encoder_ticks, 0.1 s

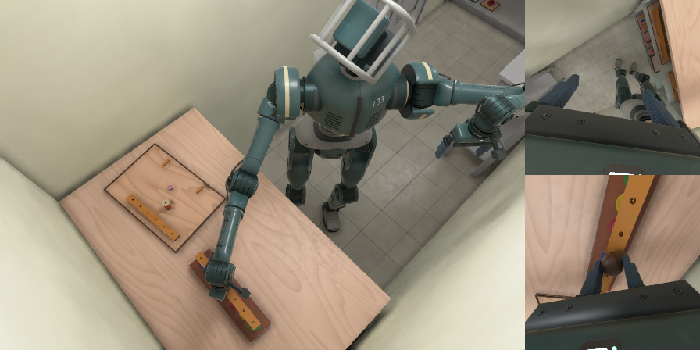R joints 58 26 -12 42 24 -100 97, 590 -432 139, 0 0 -100, 94 -33 0, 34. L joints 127 68 -83 123 -54 115 -117, 289 279 455, 0 0 -100, 0 -100 0, 110. Torso joints 509. Base. Camera 828 -302 1421, -45 0 -89, 3 100 -1
2712,2345,1911,2524,2323,912,3157,34,3489,2826,1101,3443,1434,3359,722,110,509,0,0,2048

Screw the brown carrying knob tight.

2715,2344,1911,2520,2322,912,3162,55,3489,2826,1101,3444,1434,3359,722,110,509,0,0,2048
